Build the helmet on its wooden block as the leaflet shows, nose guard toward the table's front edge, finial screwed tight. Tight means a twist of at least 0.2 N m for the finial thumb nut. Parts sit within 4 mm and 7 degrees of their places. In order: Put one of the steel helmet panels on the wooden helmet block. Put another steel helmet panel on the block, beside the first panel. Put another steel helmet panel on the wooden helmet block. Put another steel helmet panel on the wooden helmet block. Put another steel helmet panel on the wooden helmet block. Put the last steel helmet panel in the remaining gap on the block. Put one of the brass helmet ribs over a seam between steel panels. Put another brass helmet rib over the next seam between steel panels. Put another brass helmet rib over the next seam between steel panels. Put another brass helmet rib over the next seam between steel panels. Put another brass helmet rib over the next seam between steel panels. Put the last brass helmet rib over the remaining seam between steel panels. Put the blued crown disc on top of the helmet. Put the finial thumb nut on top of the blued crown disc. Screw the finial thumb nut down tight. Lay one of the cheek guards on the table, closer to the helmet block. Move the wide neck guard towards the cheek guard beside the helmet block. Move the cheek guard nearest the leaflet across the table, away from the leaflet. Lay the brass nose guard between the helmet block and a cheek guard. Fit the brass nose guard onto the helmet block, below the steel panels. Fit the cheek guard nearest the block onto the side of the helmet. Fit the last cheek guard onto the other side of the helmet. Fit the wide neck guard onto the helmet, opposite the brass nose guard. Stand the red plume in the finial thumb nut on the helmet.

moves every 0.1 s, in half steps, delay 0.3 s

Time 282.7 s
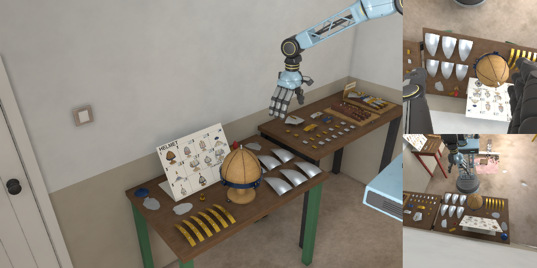C529 R590672615500600500425500433152t500408676i530590678m500590678r470590678e670550549

R500458500e501456502
R500456500e500456500
R500456500e500456500
R500454500e500456500
R500456500e500456500
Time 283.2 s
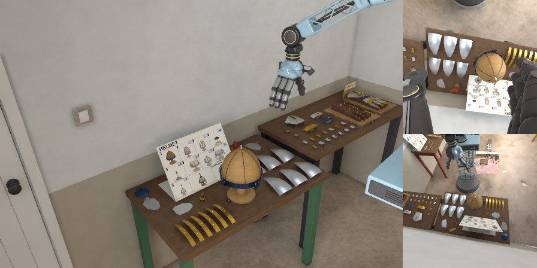C529 R590660615500600500425500433152t500408676i530590678m500590678r470590678e670539549

R501458502e500456500
R500458500e500456500
R500458500e500456500
R500456500e500456500
R502458499e500456500
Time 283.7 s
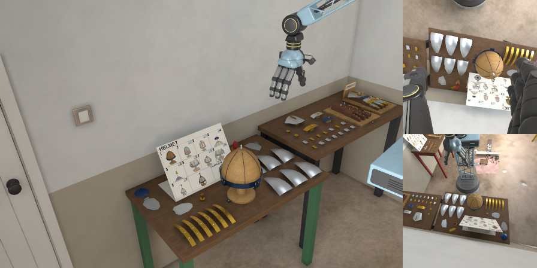C529 R590649615500600500425500433152t500408676i530590678m500590678r470590678e670528549

R500456500e500456500
R500456500e500456500
R500456500e500456500
R500456500e500456500
R500454500e500456500
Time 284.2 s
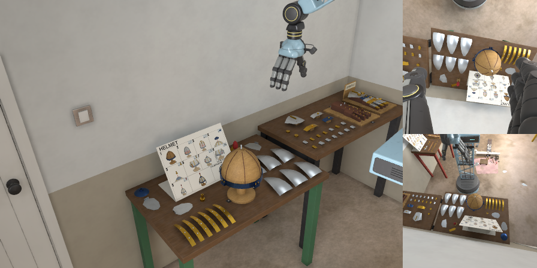C529 R590638615500600500425500433152t500408676i530590678m500590678r470590678e670516549

R500456500e500456500
R500456500e500456500
R502458499e500456500
R500458500e500456500
R500462500e499458502
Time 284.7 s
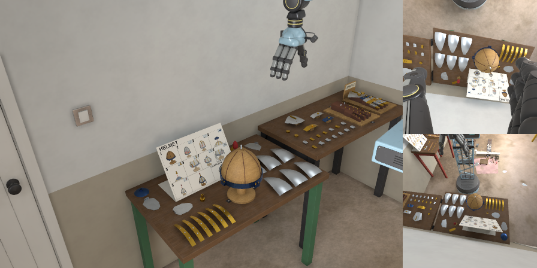C529 R590626615500600500425500433152t500408676i530590678m500590678r470590678e670505549

R500470500e497460505
R502480499e499472504
R502488499e501486502
hold
hold
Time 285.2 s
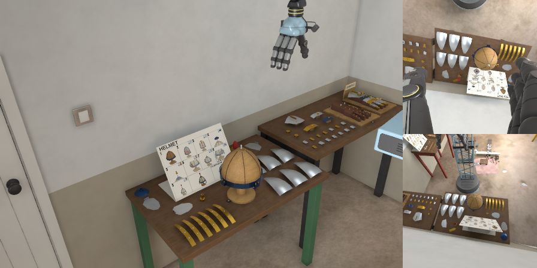C529 R590617615500600500425500433152t500408676i530590678m500590678r470590678e670494549

hold
hold
B500500502
R500500500 B500500508
B500500516
B500500526
